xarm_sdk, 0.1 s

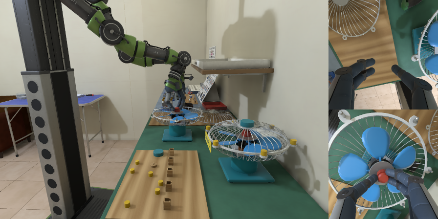R 580 45 161, 11 10 -99, 70 70 15, 18, tips 0 -20 144, 12 14 146, -12 17 146. L 558 267 172, 0 -1 -100, -18 -98 1, 36, tips 0 27 146, 12 -26 146, -12 -26 147. Base. Camera 764 -912 407, -24 94 -25, 97 24 -3
right.set_servo_cartesian([579.8, 45.2, 160.8, 171.6, 0.5, 134.8])
right.set_gripper_position(124)
right.move_thumb(0.0, -20.4, 144.2)
right.move_index(11.5, 13.5, 145.7)
right.move_middle(-11.5, 16.8, 146.4)
left.set_servo_cartesian([557.5, 267.5, 172.3, 179.6, 0.2, -10.1])
left.set_gripper_position(240)
left.move_thumb(0.0, 26.9, 145.8)
left.move_index(11.5, -26.1, 146.3)
left.move_middle(-11.5, -25.5, 146.7)
base.move(0.0, 0.0, 0.0)

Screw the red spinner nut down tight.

right.set_servo_cartesian([579.5, 43.0, 160.3, 172.3, 0.2, 131.1])
right.set_gripper_position(24)
right.move_thumb(0.0, -11.3, 141.4)
right.move_index(11.5, 8.1, 143.3)
right.move_middle(-11.5, 5.5, 142.5)
left.set_servo_cartesian([557.3, 267.0, 172.5, 179.7, 0.2, -10.1])
left.set_gripper_position(239)
left.move_thumb(0.0, 27.4, 145.7)
left.move_index(11.5, -25.4, 146.4)
left.move_middle(-11.5, -25.0, 146.5)
base.move(-0.1, -0.1, 0.0)
